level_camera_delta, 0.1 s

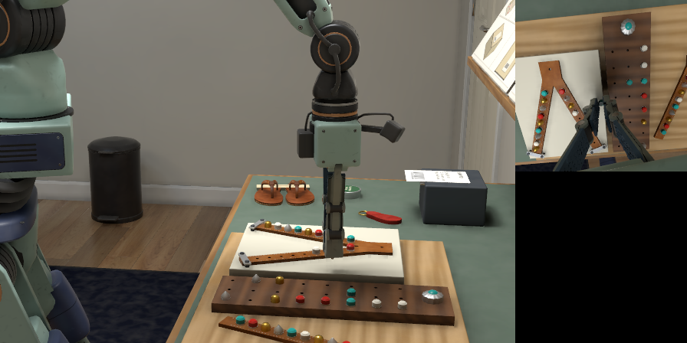R 109 418 1116, 1 100 -1, 5 -1 -100, 11. Base. Camera 498, 0 27 96, 100 0 0

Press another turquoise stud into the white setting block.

R474499541500488501489 B500500500
